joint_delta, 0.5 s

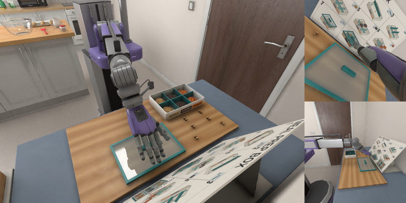R joints 21 93 218 11 -57 -18, 815 -240 68, 0 0 -100, 99 -10 0, 16, tips 57 100 78, 23 128 105, 4 134 111, -17 135 99, -41 118 83. Torso joints 612. Base. Camera 1093 -429 511, -62 47 -63, 60 80 0

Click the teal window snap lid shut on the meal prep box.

R500500500500500500484t465447503i494425515m502402476r508397481l521415491 B500500500
